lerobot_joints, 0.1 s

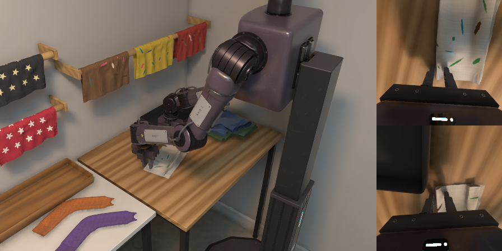R joints 24 -9 -7 42 -4 -67 95, 525 -70 819, -2 12 -99, -99 -15 0, 24. L joints 19 7 -17 53 -42 -58 -29, 493 129 816, 3 -16 -99, -99 -15 0, 24. Torso joints 944. Base. Camera -330 1049 1822, 47 -70 -54, -82 -57 3
{"right_j1.pos": 24.1, "right_j2.pos": -9.3, "right_j3.pos": -7.0, "right_j4.pos": 42.3, "right_j5.pos": -4.3, "right_j6.pos": -67.0, "right_j7.pos": 95.3, "right_grip.pos": 22, "left_j1.pos": 19.1, "left_j2.pos": 7.3, "left_j3.pos": -17.3, "left_j4.pos": 53.1, "left_j5.pos": -41.8, "left_j6.pos": -58.5, "left_j7.pos": -28.6, "left_grip.pos": 21, "t1.pos": 943.8, "forward.pos": 0.0, "left.pos": 0.0, "turn_left.pos": 0.0}

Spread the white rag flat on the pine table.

{"right_j1.pos": 24.4, "right_j2.pos": -9.3, "right_j3.pos": -6.9, "right_j4.pos": 41.7, "right_j5.pos": -4.2, "right_j6.pos": -66.6, "right_j7.pos": 95.2, "right_grip.pos": 22, "left_j1.pos": 19.0, "left_j2.pos": 7.3, "left_j3.pos": -17.4, "left_j4.pos": 53.2, "left_j5.pos": -41.7, "left_j6.pos": -58.4, "left_j7.pos": -28.6, "left_grip.pos": 21, "t1.pos": 943.7, "forward.pos": 0.1, "left.pos": 0.1, "turn_left.pos": 0.0}
